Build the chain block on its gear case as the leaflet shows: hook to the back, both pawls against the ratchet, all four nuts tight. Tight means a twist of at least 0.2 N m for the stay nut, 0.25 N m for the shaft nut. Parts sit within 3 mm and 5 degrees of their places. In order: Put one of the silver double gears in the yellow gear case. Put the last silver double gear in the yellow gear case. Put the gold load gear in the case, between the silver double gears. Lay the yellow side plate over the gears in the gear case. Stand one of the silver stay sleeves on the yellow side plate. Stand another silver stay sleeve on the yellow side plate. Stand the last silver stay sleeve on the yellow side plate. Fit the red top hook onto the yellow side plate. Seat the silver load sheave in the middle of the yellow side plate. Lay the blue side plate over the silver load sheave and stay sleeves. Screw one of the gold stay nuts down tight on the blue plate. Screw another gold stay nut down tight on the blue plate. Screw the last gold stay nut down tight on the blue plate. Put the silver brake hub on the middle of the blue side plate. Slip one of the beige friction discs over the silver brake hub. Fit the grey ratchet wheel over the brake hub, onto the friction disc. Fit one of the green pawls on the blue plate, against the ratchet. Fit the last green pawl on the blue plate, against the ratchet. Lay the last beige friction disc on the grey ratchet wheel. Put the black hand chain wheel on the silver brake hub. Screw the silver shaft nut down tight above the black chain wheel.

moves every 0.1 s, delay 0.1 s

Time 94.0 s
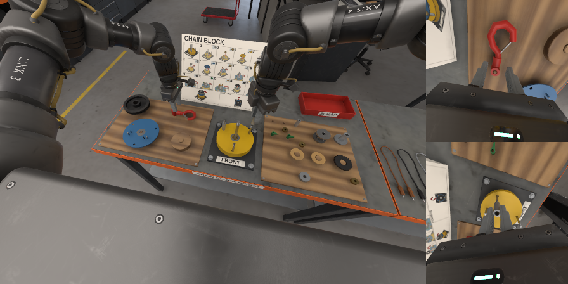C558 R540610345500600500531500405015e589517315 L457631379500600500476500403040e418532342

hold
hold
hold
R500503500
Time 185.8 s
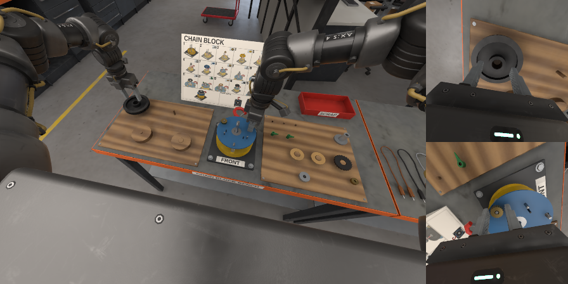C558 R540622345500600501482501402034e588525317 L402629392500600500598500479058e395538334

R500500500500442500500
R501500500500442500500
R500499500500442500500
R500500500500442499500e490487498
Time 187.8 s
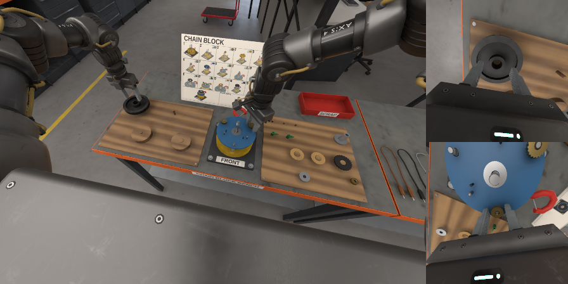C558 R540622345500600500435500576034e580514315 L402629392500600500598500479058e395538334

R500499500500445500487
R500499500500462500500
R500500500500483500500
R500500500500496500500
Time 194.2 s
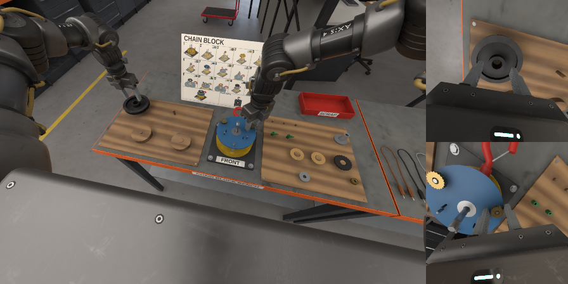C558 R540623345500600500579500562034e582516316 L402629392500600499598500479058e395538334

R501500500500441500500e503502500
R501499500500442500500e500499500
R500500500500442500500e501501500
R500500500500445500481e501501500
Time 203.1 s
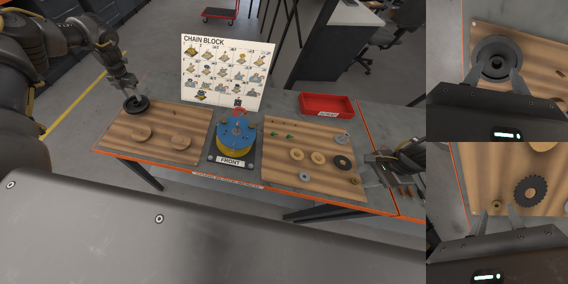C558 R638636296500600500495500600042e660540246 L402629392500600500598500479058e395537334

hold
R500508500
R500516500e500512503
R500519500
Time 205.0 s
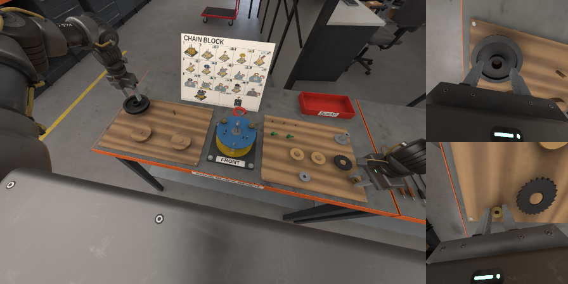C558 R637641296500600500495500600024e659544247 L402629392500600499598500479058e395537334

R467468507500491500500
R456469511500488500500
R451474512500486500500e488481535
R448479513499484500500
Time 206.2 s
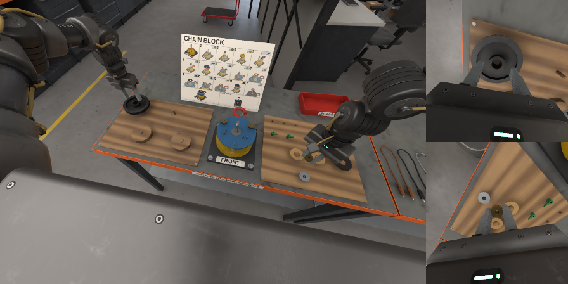C558 R580618309501600500432500574024e633526292 L402629392500600500598500479058e395538334

R449492513500480501500e457491535
R448493513500480501500
R446494513500481500500
R444494513500481500500
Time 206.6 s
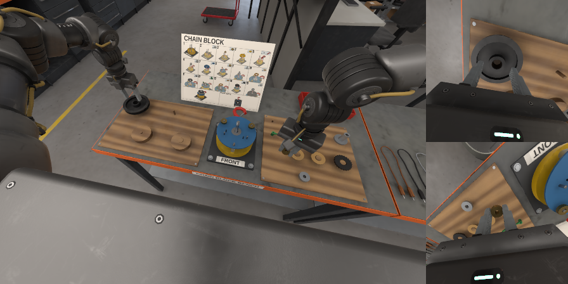C558 R559615314500600500415500553024e614522306 L402629392500600500598500479058e395538334

R444495513500482500500
R443496513500484500500
R444498514500485500500e446497519
R448500513500488501500e449498514
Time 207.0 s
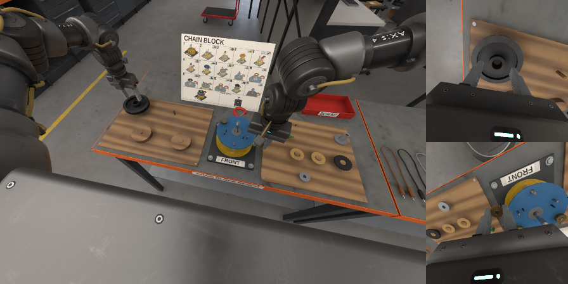C558 R537614319501600500405501532024e592521315 L402629392500600500598500479058e395538334

R452503512500490501500
R464505508501494501500
R477507505501496500500
R490505503
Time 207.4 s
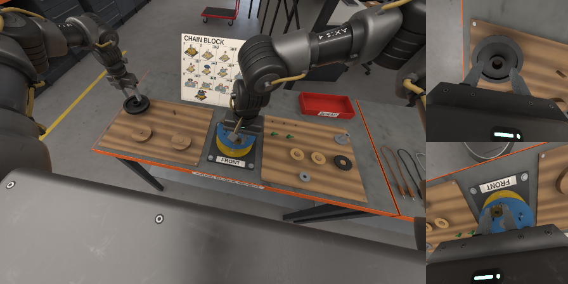C558 R522616323500600500402500522024e578522318 L402629392500600500598500479058e396538334

hold
hold
hold
hold
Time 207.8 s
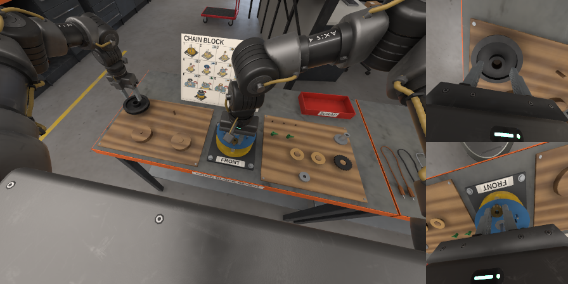C558 R520616323500600500402500522024e576523318 L402629392500600500598500479058e395538334

R500502500
R501505501
R501508501499500501500
R501508501
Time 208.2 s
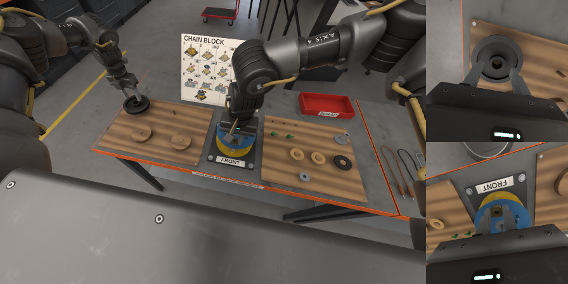C558 R521618324500600500402500522024e576524319 L402629392500600500598500479058e395538334

R501508500
R500508500
hold
hold
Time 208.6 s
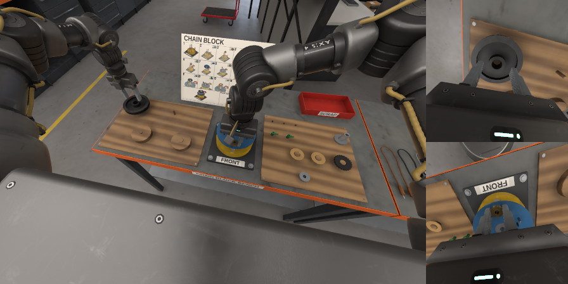C558 R521621324500600499402500522024e577526319 L402629392500600500598500479058e395538334

hold
R500501499500523500500
R500501499500545500500e499500500
R500501500500558500500e499498500
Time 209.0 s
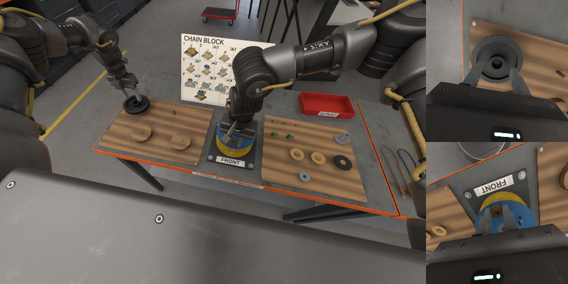C558 R521621324499600500412500548024e577527319 L402629392500600499598500479058e395538334

R500501500500560500500
R500501500500559500500
R500501500500559500500e497496499
R500501500500559500500
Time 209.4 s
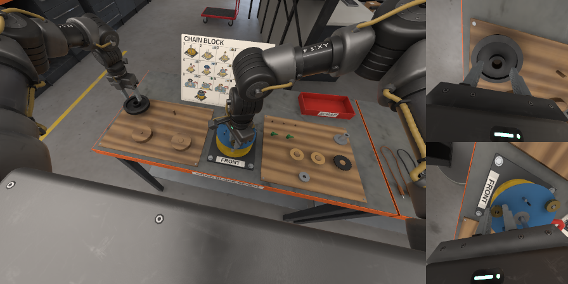C558 R521621324499600500465500594024e577528320 L402629392500600500598500479058e395538334

R500500500500559500500
R500500500500558500500e502505501
R500500500499559500500e497495499
R500500500499559500500
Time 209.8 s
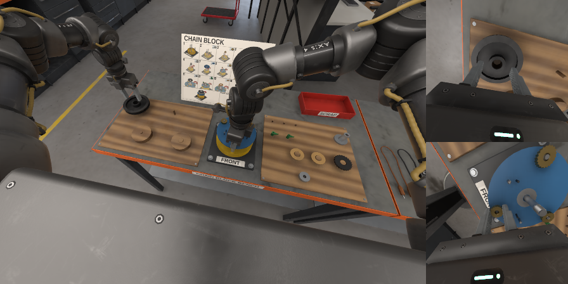C558 R521621324500600500544500590024e577528319 L402629392500600500598500479058e395538334

R500500500500559500500
R500500500500559500500e499500500
R500500500500559500500e497494499
R500500500500559500500
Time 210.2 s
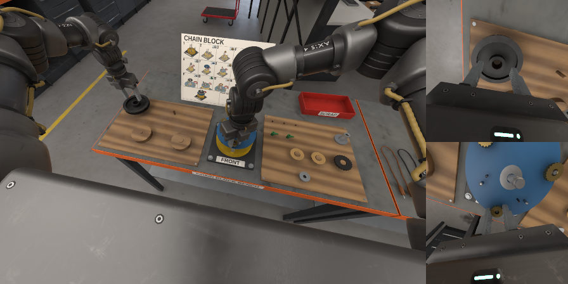C558 R521621324500600500598500520024e576526319 L402629392500600500598500479058e395538334

R500500500500559500500
R500500500500559500500e499499500
R500500500500560500500e499497500
R500500500500559500500
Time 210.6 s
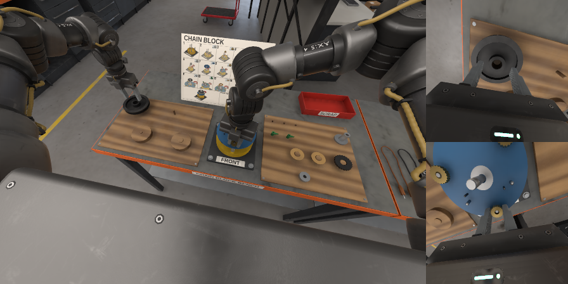C558 R521621324500600500588500452024e577527319 L402629392500600499598500479058e395538334

R500500500499559500500e502504501
R500500500499558500500e498495499
R500500500500559500500
R500500500500560500500e501502500
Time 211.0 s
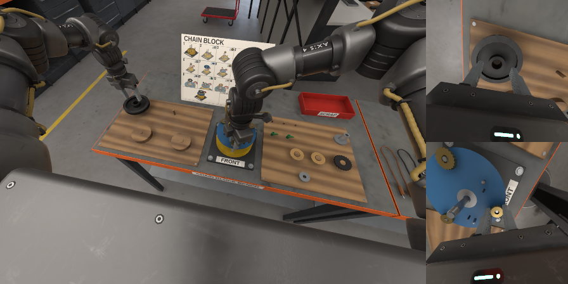C558 R521621324499600500525500403024e576527319 L402629392500600500598500479058e395538334

R500500500500559500500e500499500
R500500500500558500500e497494499
R500500500500559500500
R500500500499559500500
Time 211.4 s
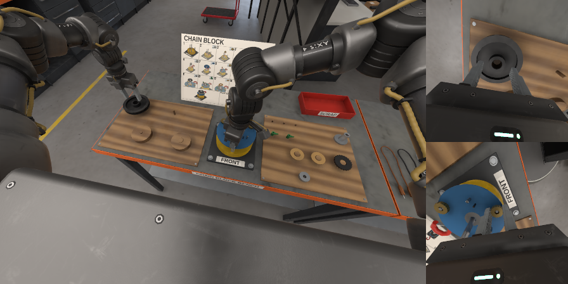C558 R521621324500600500448500415024e576527319 L402629392500600500598500479058e395537334

R500500500499556500510
R500500500500537500509
hold
R500500499
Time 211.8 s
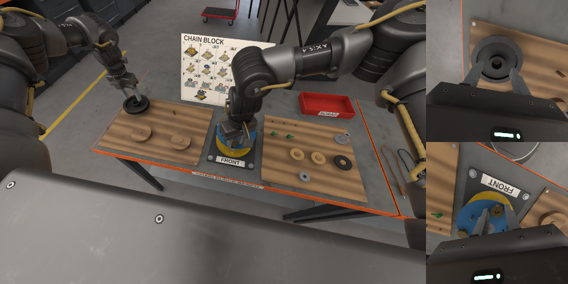C558 R521621324500600500408500462033e577530320 L402629392500600499598500479058e395537334

hold
R500500500500492500500
R500501500500482500500e499496500
R500501500500466500500
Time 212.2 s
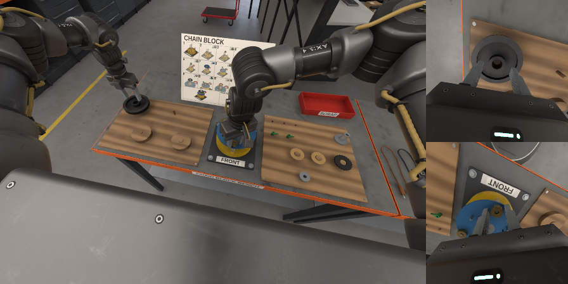C558 R521621324500600500412500453033e577529320 L402629392500600499598500479058e395538334

R500500500500452500500e498491499
R500500499500444500500
R500499500500441500500e498489498
R501500499500441500500
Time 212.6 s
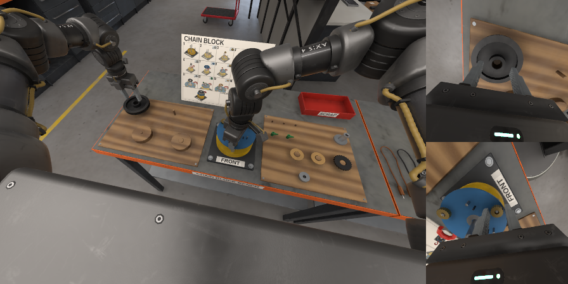C558 R521622324500600500455500411033e576527319 L402630392500600499598500479058e395538334

R501499500500441500500e495487497
R500500499500442500500
R500500500500442500500
R500500500500442500500
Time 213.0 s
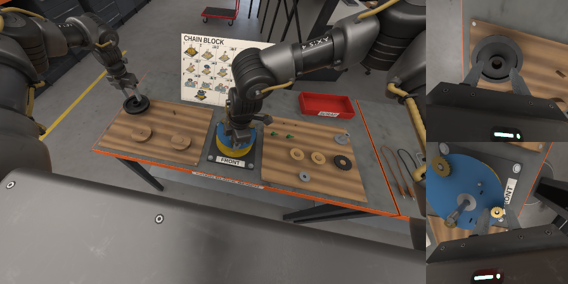C558 R521622324500600500543500410033e574522318 L402629392500600500598500479058e395538334

R500499500500442501500e496489497
R501500500500441500500
R500500499500441500500
R500500500500442500500
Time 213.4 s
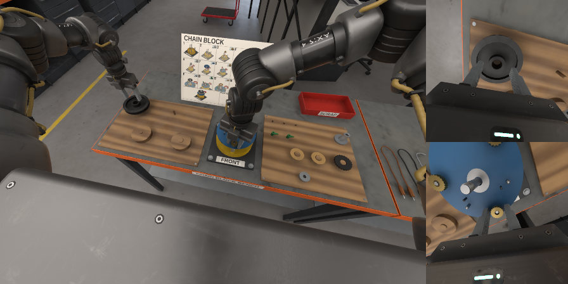C558 R521621324500600500591500459033e573519318 L402629392500600499598500479058e395538334

R500499500500442501500e495489497
R501500500500442501500
R500499500501442500500
R500500500501441500500
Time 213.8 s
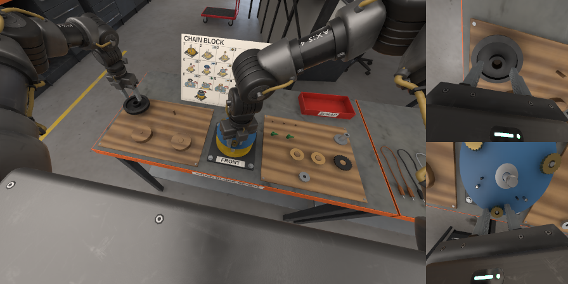C558 R521622324500600499593501537033e571515316 L402629392500600499598500479058e395538334

R500500500500441500500e492489496
R500500500500441500500
R500499500500442500500
R500499499500441501500
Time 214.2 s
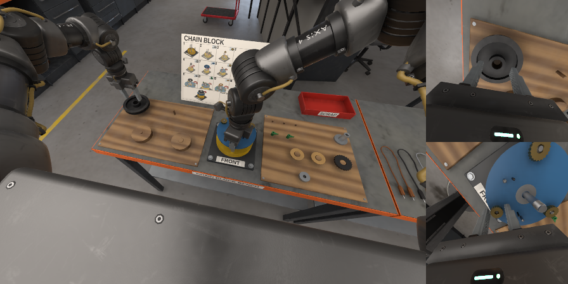C558 R521622324500600500538500593033e567511315 L402629392500600500598500479058e395538334

R501500499500441500500
R500500500500441500500e498497499
R500500500500441500500
R500500500500442500500e499498499
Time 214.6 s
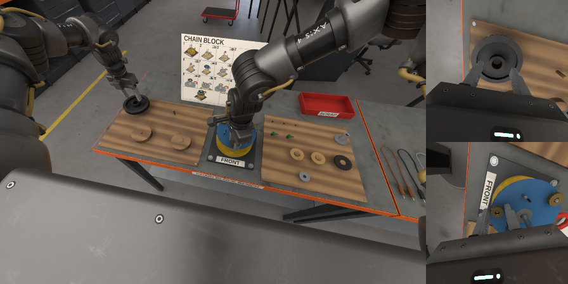C558 R521622324500600500450500587033e565509314 L402629392500600500598500479058e395538334

R500500500500442500500e502502501
R500500500500441500500
R501500500500445500487
R501500500500463500500
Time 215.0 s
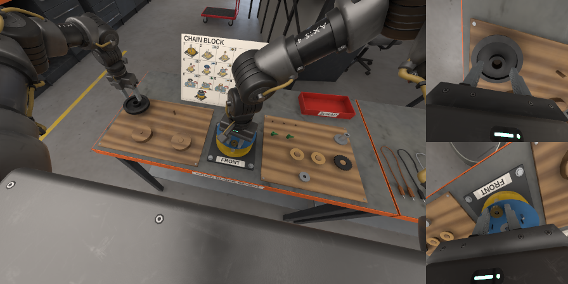C558 R521622324500600500406500534033e565509314 L402629392500600500598500479058e395538334

R500500499500483500500
hold
hold
R500500499500500500495
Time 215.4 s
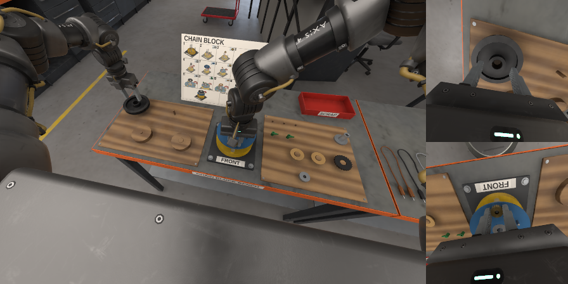C558 R521622324500600500401500510025e564508313 L402629392500600499598500479058e395538334

hold
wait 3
R500500499500523500500
R500500499500545500500
R500500499499558500500
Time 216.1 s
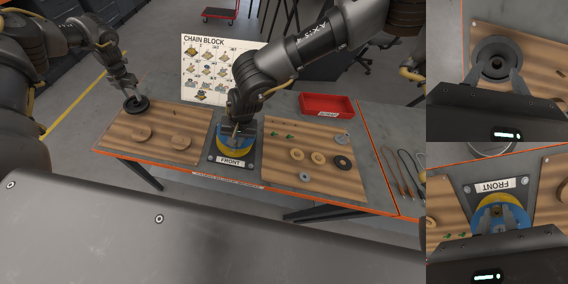C558 R521622324500600500402500519025e565508314 L402629392500600499598500479058e395538334

R500500499499559501500e508508503
R500500499500560500500
R499500499500559500500
R499499499500559500500
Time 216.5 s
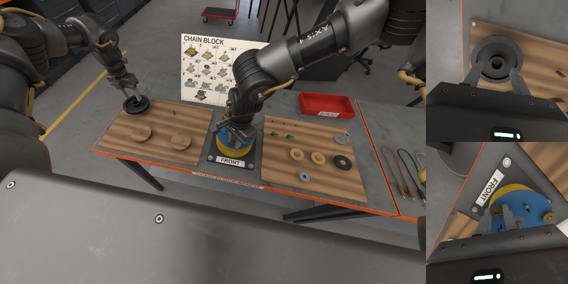C558 R521622324500600500446500584025e568511315 L402629392500600499598500479058e395538334

R499499500500559500500
R499499500500559500500
R499499500500560500500e507509503
R499499500500560500500
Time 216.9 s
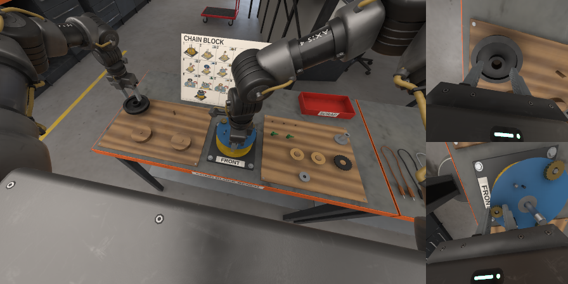C558 R521622324500600500533500594025e571517317 L402629392500600500598500479058e395538334

R499499500500559500500
R499499500500559500500
R500499500501560500500e505508502
R500499500501560500500
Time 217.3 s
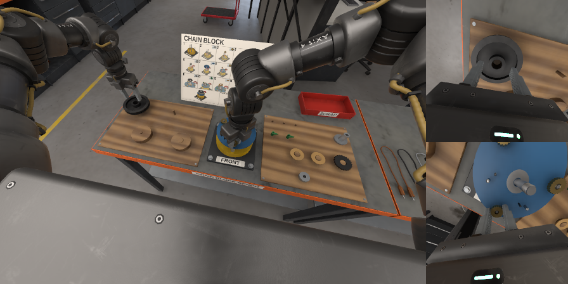C558 R521622323500600499591500541025e573521318 L402629392500600500598500479058e395538334

R500499500500559500500
R500499500500558500500
R500499500500559500500e503506501
R500499500500559500500
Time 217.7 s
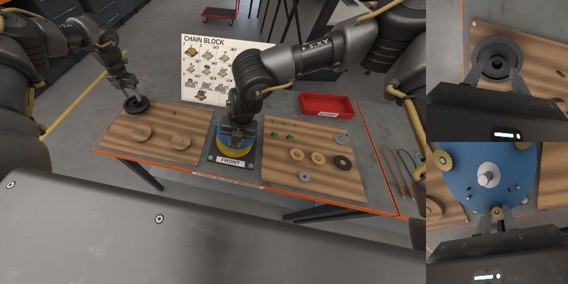C558 R521622323500600500596500471025e575524319 L402629392500600499598500479058e395538334

R500499500500560500500
R500499500500559500500
R500499500500559500500e502505501
R500499500500559500500e498495499
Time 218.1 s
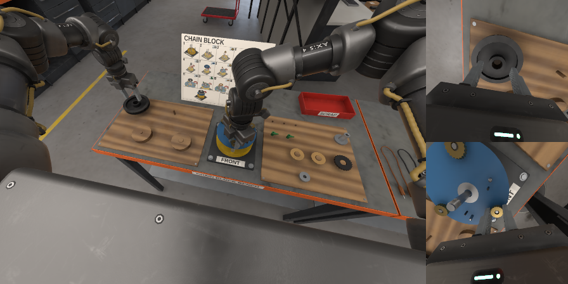C558 R521622324500600500544500410025e577528319 L402629392500600499598500479058e395538334

R501499500500559500500
R501499500500559500500
R501499500499559500500e500499500
R500499500499559500500e497492499
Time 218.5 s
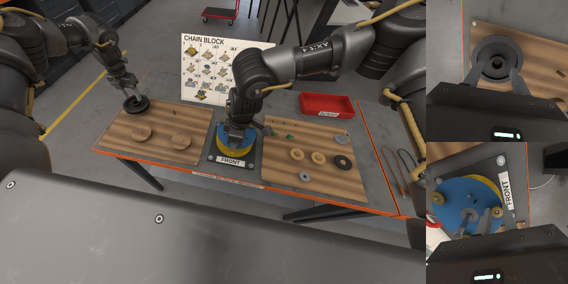C558 R521621324500600500456500410025e577528319 L402629392500600499598500479058e395537334

R500499499500555500510
R500499499500536500508
R500499499500516500500
hold
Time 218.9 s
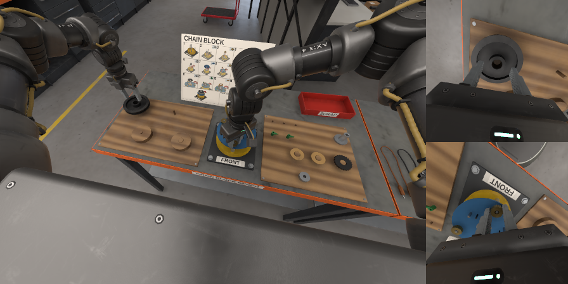C558 R521622324500600500413500450027e577528319 L402629392500600499598500479058e395538334

R500500499500499500500
R500500500500492500500
R500501500500482500500
R500501500500466500500 L500500500
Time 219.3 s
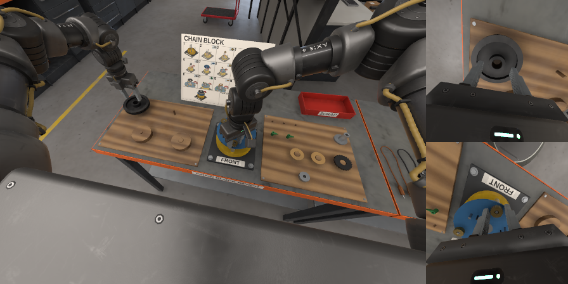C558 R521622324500600500413500450033e576528320 L402629392500600500598500479058e395538334

R500500500500452500500e496490498
R501500500500443500500
R501499499500441500500
R501500499500441500500
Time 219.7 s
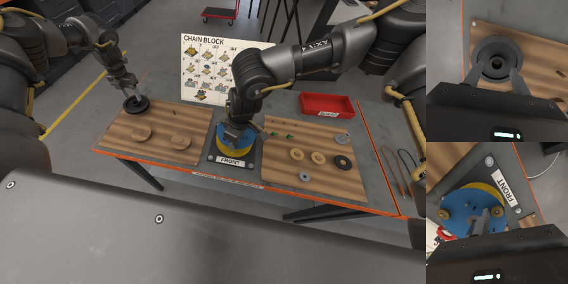C558 R521621324500600500455500411033e575525319 L402629392500600500598500479058e395537334

R500499500500441500500e495489498
R500500500500442500500
R500500500500441500500
R500500500500442500500e494488497
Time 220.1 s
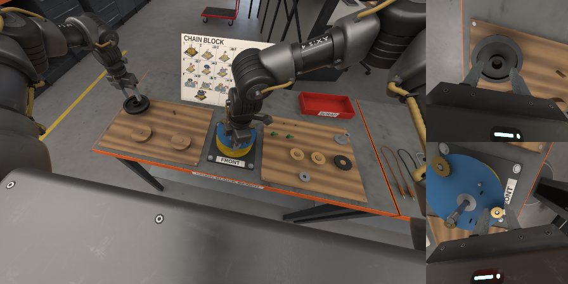C558 R521622324500600500534500406033e573521318 L402629392500600499598500479058e395538334

R500499500500442501500
R500500500500441501500
R500500500501441501500
R501500500501442500500e493489497
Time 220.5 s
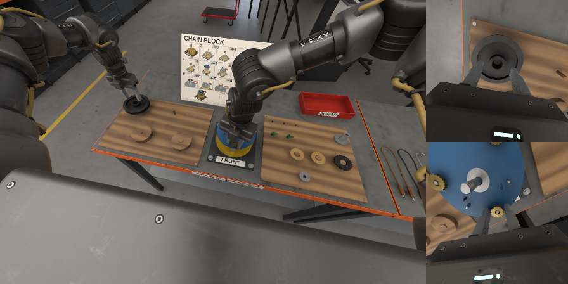C558 R521622324500600499595500469033e571517317 L402629392500600500598500479058e395538334

R500499500500442500500
R500499500500441500500
R500500499500441500500
R501500500500441500500e492489496
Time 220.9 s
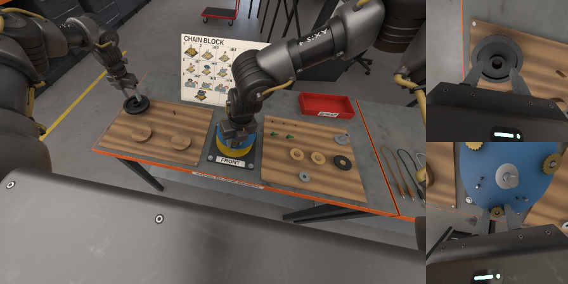C558 R521622324500600500588500547033e569513316 L402629392500600500598500479058e395538334

R500500500500442500500
R500500500500441500500
R500499499500441501500
R500499500500441501500e501498499
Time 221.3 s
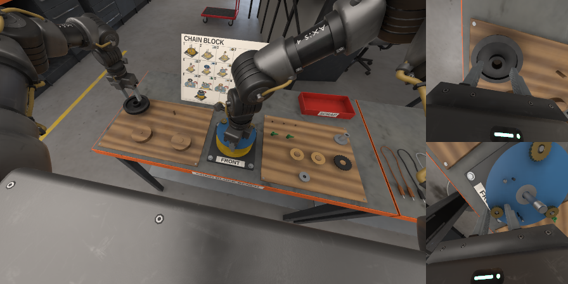C558 R521622324500600500537500593033e566510315 L402629392500600499598500479058e395538334

R501500500500441500500
R501500500500441500500
R500500500500442500500e502501501
R499500499500442500500
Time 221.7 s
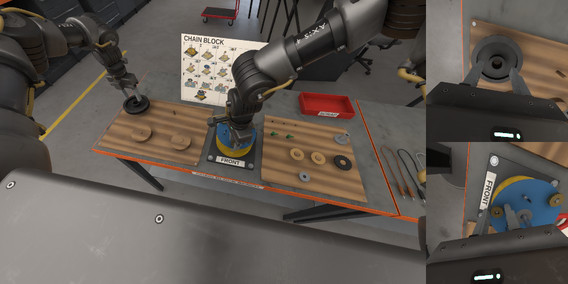C558 R521622324500600500459500591033e565508314 L402629392500600499598500479058e395538334

R500500499500442500500
R501500500500441500500
R500500500500445500487
R500500500500462500500
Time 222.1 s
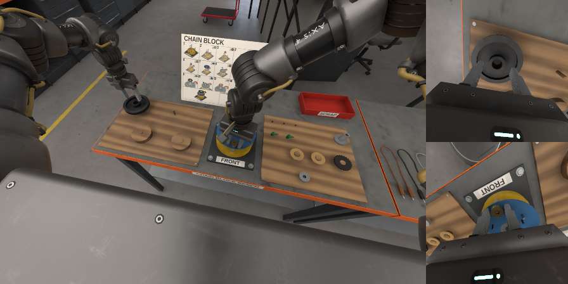C558 R521622324500600500406500534033e564508314 L402629392500600499598500479058e395538334

R500499500500482500500
hold
hold
hold
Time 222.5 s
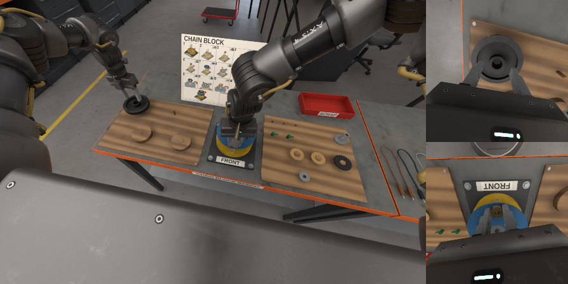C558 R521622324500600500400500500025e563507313 L402629392500600500598500479058e395538334

hold
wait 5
R500498500500523501500
R500498500500546501500e508505502
R500498500500559500500
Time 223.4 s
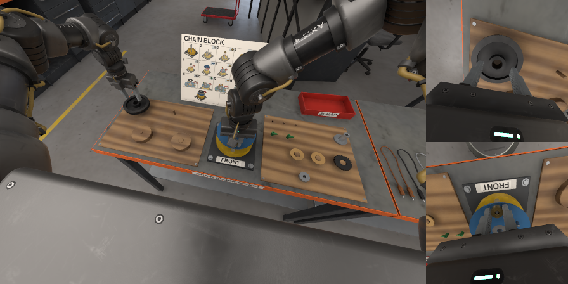C558 R521622324500600500404500529025e564508314 L402629392500600499598500479058e395538334

R500498500500560500500
R500498500500560500500
R500498500500560500500e507507503
R500498500500560500500
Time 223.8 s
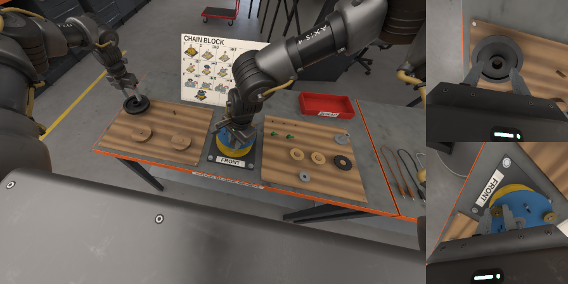C558 R521622324500600499447500585025e567511315 L402629392500600499598500479058e395538334

R500498500500560500500
R500498500500561500500
R500498500500561500500
R500498500500560500500e505507502
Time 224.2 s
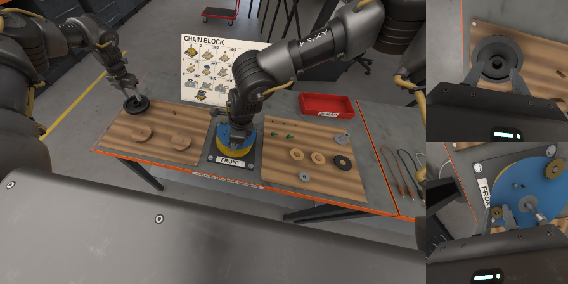C558 R521622324500600500526500596025e570515316 L402629392500600499598500479058e395538334

R500498500500560500500
R500498500500560500500
R500498500500560500500
R500498500500560500500e505508502
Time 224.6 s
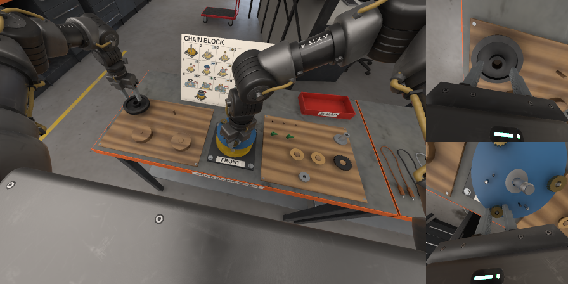C558 R521622324500600500589500546025e572519317 L402629392500600499598500479058e395538334

R500498500500559500500
R500498500500560500500
R500498500500560500500e503507501
R500498500500560500500
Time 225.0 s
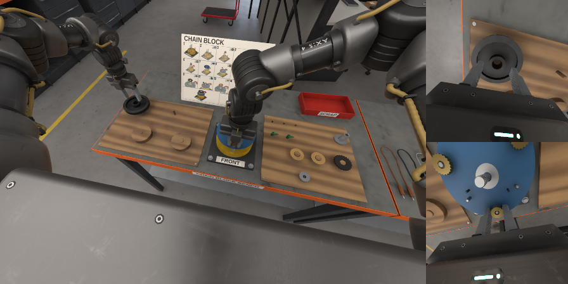C558 R521622324500600500590500457025e575524319 L402629392500600500598500479058e395538334

R500498500500560500500
R500498500500560500500
R500498500500561500500e505509502
R500498500500560500500
